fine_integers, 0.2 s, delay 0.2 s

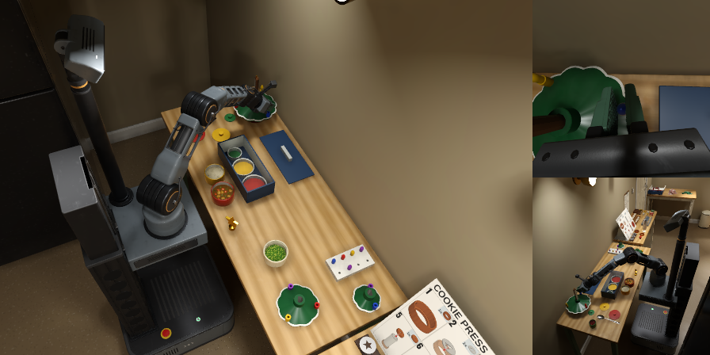R 648 348 121, 73 14 -67, 19 -98 0, 13. Base. Camera -36 -858 1397, 31 53 -79, 90 -44 6
64772,34838,12066,-27882,-2719,-12476,1330,0,0,0

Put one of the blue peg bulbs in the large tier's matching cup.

64887,34892,11022,-27873,-2711,-12481,846,4,0,-2
